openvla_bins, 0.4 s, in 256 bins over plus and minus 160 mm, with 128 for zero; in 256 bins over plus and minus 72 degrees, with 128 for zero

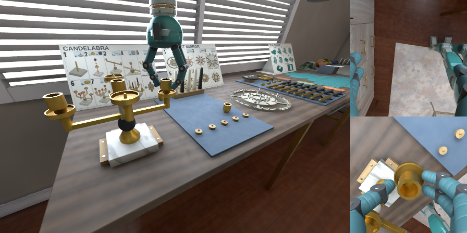R -26 -98 365, 0 87 49, 95 15 -26, 38, tips 0 -28 145, 12 27 147, -12 27 146. L -452 25 -282, 0 87 50, 83 -28 48, 126, tips 0 75 145, 12 -74 147, -12 -74 147. Base. Head -34 30. Camera 277, 0 -87 -50

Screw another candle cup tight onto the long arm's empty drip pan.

128 128 128 128 135 132 32 128 137 128 128 118 128 128 118 128 128 128 128 128 128 128 255 128 128 128 128 128 128 128 128 128 128 128 128 128 128
